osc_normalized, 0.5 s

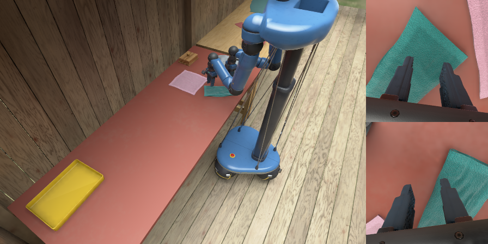R 319 -137 889, 1 5 -100, -87 49 1, 39. L 407 27 889, 0 7 -100, 87 -49 -4, 40. Base. Camera -254 1407 2055, 39 -57 -73, -84 -54 -3

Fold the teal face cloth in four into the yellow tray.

[0.101, 0.016, 0.055, -0.089, -0.060, 0.445, 0.08, -0.191, 0.046, 0.053, -0.145, -0.104, 0.449, 0.08, 0.000, 0.000, 0.000]
